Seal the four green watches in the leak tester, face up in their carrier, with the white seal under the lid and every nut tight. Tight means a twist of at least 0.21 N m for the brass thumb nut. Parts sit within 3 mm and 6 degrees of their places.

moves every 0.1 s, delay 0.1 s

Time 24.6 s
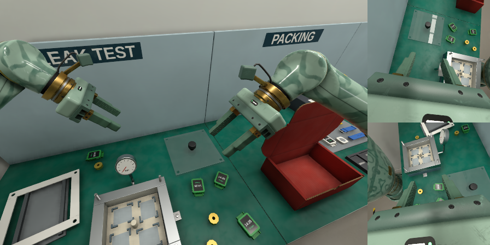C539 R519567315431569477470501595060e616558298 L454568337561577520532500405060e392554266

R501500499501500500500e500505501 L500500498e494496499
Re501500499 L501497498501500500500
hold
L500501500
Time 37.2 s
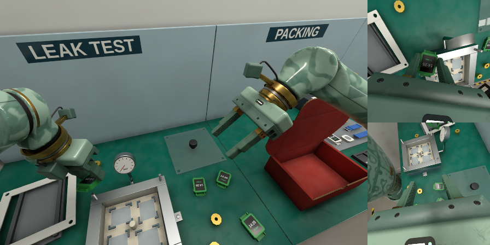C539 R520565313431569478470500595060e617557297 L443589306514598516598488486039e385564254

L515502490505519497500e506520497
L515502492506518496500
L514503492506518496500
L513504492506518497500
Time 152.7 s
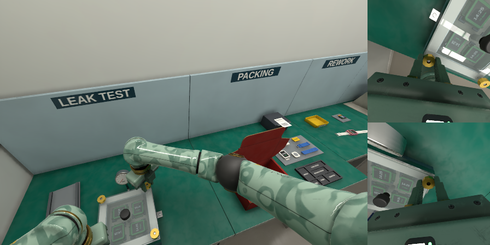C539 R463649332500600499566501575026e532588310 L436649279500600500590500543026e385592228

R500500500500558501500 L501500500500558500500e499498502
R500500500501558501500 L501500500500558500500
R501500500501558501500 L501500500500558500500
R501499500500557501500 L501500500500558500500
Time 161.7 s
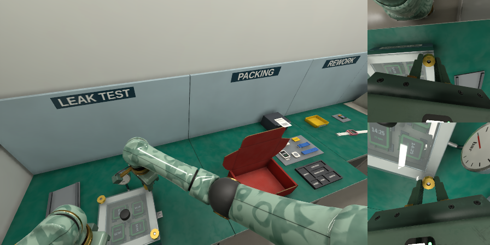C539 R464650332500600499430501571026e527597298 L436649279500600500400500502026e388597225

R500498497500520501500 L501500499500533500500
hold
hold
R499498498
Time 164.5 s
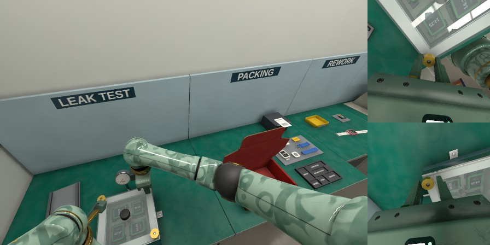C539 R463650332500600499534499406036e531592306 L436649279499600500582501443026e384590230

R500499500500443500500 L501500500500547499500
R501500500499443500500 L502500500500535499510
R501499500499443500500
R500499500500443500500 L501500500500497500500
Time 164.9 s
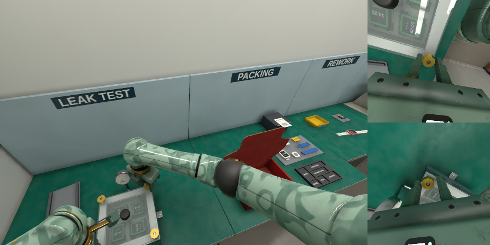C539 R463650332500600498592500462036e531590308 L436650279500600500535500406036e383589230

R500499500500443500500 L500499500500472500500
R500500499500444499500 L500499500500454500500
R501500500500444499500 L500499500500446500500e502505496
R500500500500443500500 L500500500500444500500
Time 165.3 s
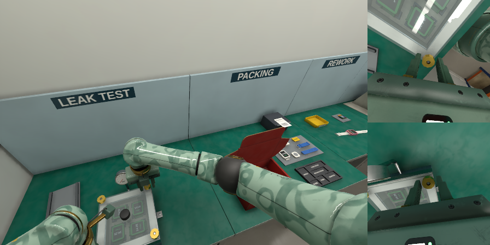C539 R463649332500600499591500541036e531588309 L436649279500600500572500431036e383589230

R501500500500443500500 L500500499500443500500
R500499500500445500500 L500500500500443500500
R500499500499453500500 L500499500500443500500
R500500499499465500500 L500499500500443501500e504505497
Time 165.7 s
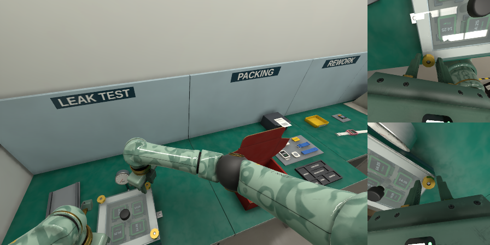C539 R463649332500600499533501594036e532587310 L436649279500600500600500506036e384591229

R500500499500481500500 L500500499500444501500
R500500500500493500500 L501500499500444500500
L501500499500443500500
R500499500500500500500 L500500500500443500500
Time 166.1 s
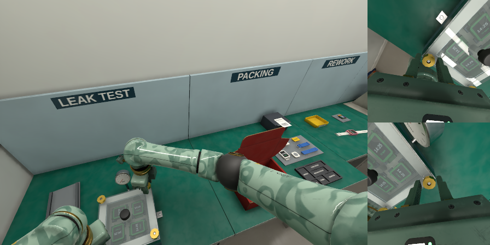C539 R463650332500600499509501600036e532587310 L436650279500600500564500577036e385592228

L500500500500443500500
L500499500500444500500e503505497
L500499500500444500500
L500500500499444500500
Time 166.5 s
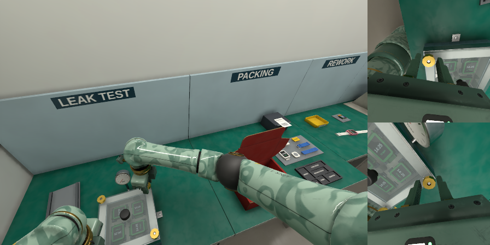C539 R463649332500600499509501600036e532587310 L436649279500600501487499599036e386594227

L501500500499443500500
L501500499500443500500e504505497
L500499499500443500500
L500499500500445500500
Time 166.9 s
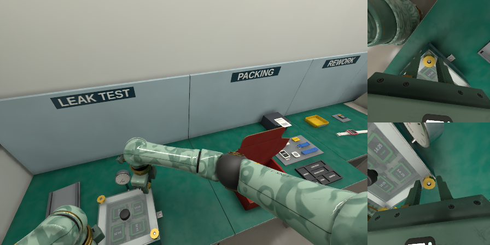C539 R463649332500600499509501600036e532587310 L436649279500600500418500558036e387595226

L500500500500454500500
L500500500500465500500
L500499500500480500500
hold
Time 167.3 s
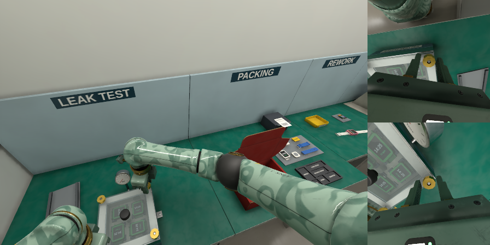C539 R463649332500600499509501600036e532587310 L436649279500600500400500501036e388596225

hold
hold
L500500499500493500500
R501499499500500500479 L500500499500487500479e503503498
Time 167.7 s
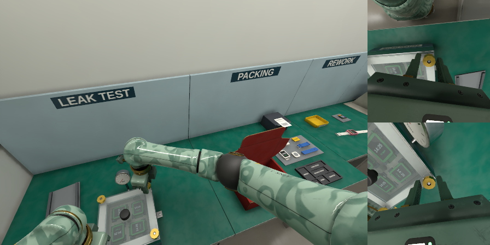C539 R463649332500600499509501600036e532587310 L436649279500600500400500498036e388596225

L500500499500489500500
R500500499500502500500 L501500499500498500500
R499500499500512500500 L501500500500511500500
R499500499500524500500 L501500500500524500500
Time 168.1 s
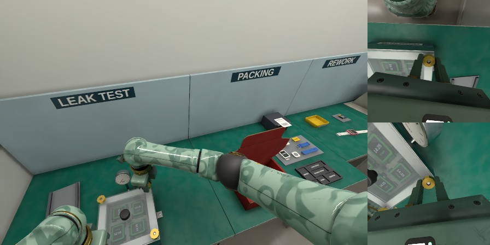C539 R463649332500600499512501599026e532587310 L436649279500600500401500488026e388597225

R500500499500538500500 L501500500500538500500
R500500499500550501500 L501500499500549500500
R500500499500556501500 L501500499500554500500
R500500500501557501500 L501500499500555500500e499498501
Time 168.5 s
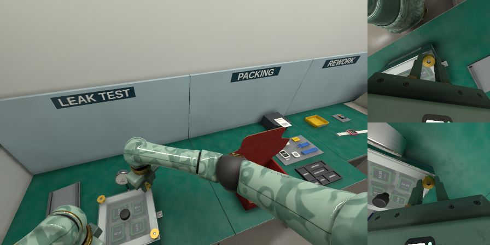C539 R463649332500600499566501575026e532588310 L436649279500600500411500545026e387595226

R500500500501556501500 L501500499500554500500
R500500500501556500500 L501500499500554500500
R500500500500556500500 L501500500500554500500
R501500500500556501500 L501500500500554500500
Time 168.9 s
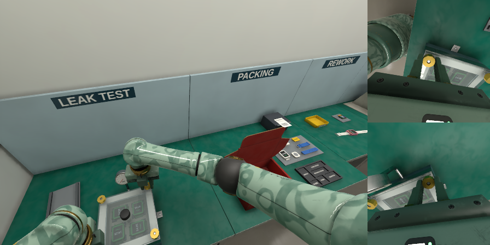C539 R463649332500600499600500504026e531589309 L436649279500600500468500595026e386594227

R501500500501557501500 L501500500500555500500
R501500500501557500500 L500500500500555500500e499499500
R502500500500556500500 L500500500500554500500
R502500500500556500500 L500500500500554499500
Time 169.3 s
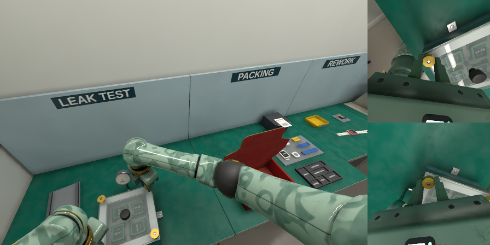C539 R463650332500600499571499430026e531590307 L436649279499600500545500589026e386593228

R502500500501556500500 L500500500500554499500
R502500499501557500500 L501500500500554500500
R502499499501557500500 L501500500501555500500
R503499499500556500500 L501500500501555500500
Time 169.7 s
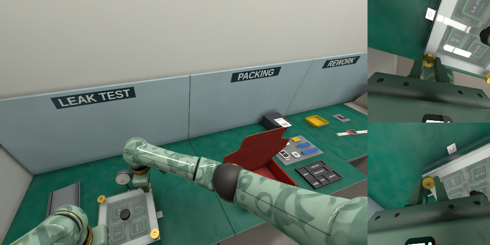C539 R463650332500600499497499400026e530592305 L436650279500600500595501531026e385591229

R502499498500556501500 L501500500501554499500e499499500
R502499498500556500500 L501500500500552499500
R502499497500556500500e499503496 L501500500500545499500
R502499497500556500500 L501500500500536499500
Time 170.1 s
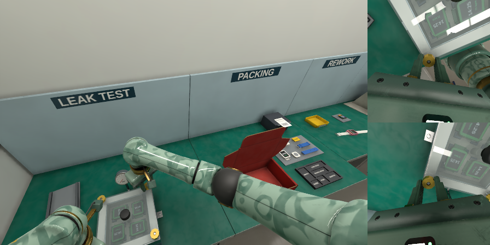C539 R463650332500600499426499433026e529594303 L436649279499600500590501457026e384590229

R502499497500556500500 L501500500500526499500
R501499497500555500500 L501500500500518500500
R501499497500546500500 L501500500500511500500
R501499497500536501500 L501500500500507500500
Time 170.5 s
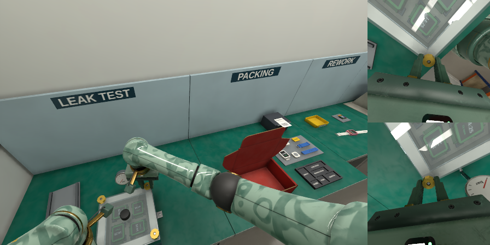C539 R463650333500600499400500506026e528595301 L436650279499600500571500429026e383590230

R500499497500526501500
R500499497500518501500
R500499497499512500500
R500499497499507500500
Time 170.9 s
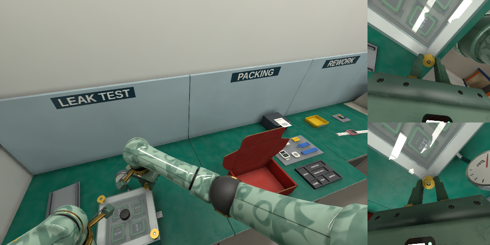C539 R463650332500600500408500539026e527597299 L436650279499600500568500427026e383589230

R500499497499504500500
hold
hold
L501500500501505499500
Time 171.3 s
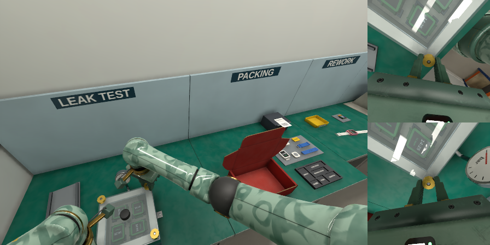C539 R463650332500600499410500543026e527597299 L436650279499600500568500427026e383589230

L501500500501508499500
L501500500500507500500
hold
hold
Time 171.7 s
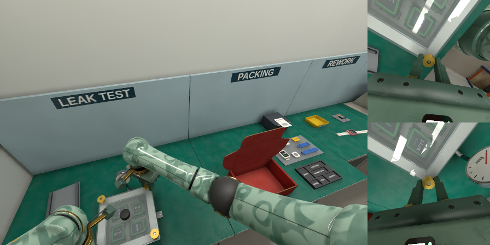C539 R463650332500600499410500543026e527597299 L436650279500600500563500422026e383589230

R500499497500500500510 L501500500501501500510
hold
L501500499500501500500
R500499500
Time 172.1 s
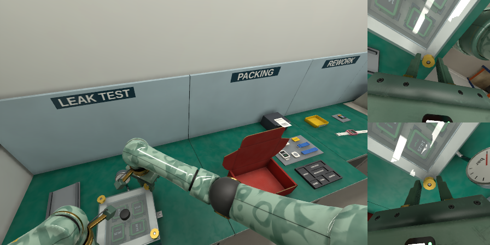C539 R463650332500600499410500543036e527597299 L436650279499600500562501422036e383589230

hold
L500499500
R500498500 L500498500
R500495500 L500495500
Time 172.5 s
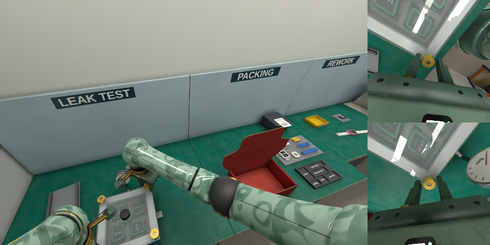C539 R463650332500600499410501543036e527597299 L436650279499600500562500421036e383589230

R500491500 L500491500
R500487499e502498504 L500487499
R501484499 L500484499
R501483500 L500484499
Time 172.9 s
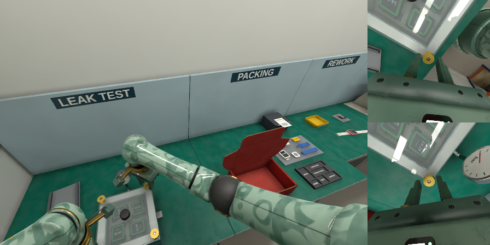C539 R463645332500600499410500543036e527596299 L436645279500600500562500421036e382588231

R502484500 L499484501
R511484499 L493484505
R523483499 L486482511
R534480500499501500500e530507507 L481478516
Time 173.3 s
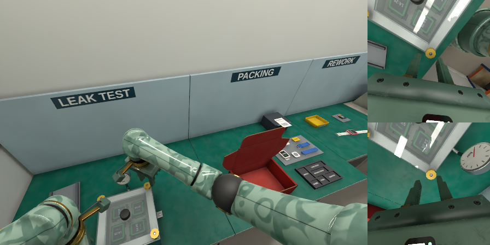C539 R466638332500600499410500543036e529596300 L434639281500600500562500421036e380584233

R540477500e541498519 L478475518
R538477500e546487527 L479476517
R532481499e542480528 L482481515
R524486499e532479522 L486486511
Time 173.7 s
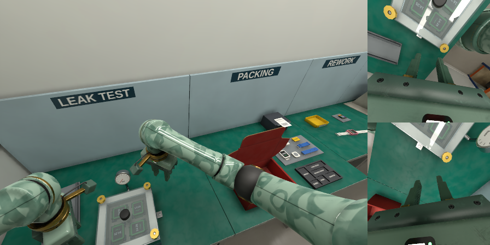C539 R481629332499600500410499543036e544596307 L425629288500600500562500421036e376577234

R517491499e523482516 L491490507
R509495500e512489509 L496495503
hold
hold
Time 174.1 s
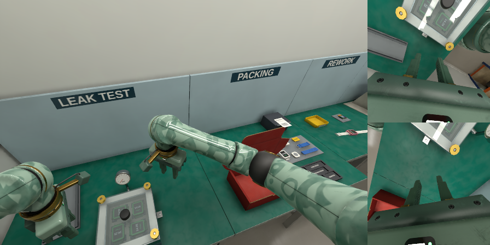C539 R487626332500600499410500543036e554589314 L422626290500600500562500421036e375574235

hold
hold
hold
hold
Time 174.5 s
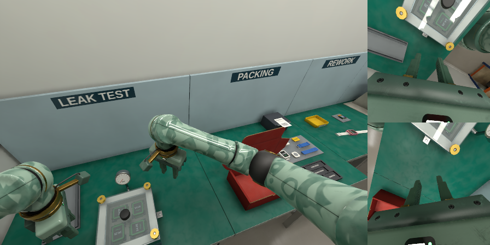C539 R487626332500600499410500543036e554589314 L422626290499600500562500421036e375574235

hold
hold
hold
hold
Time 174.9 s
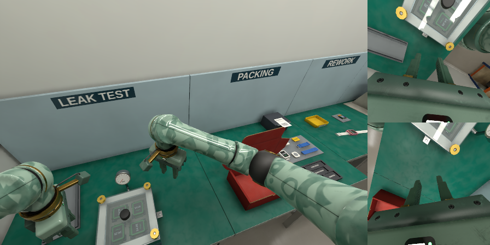C539 R487626332500600499410500543036e554589314 L422626290499600500562500421036e375574235

done
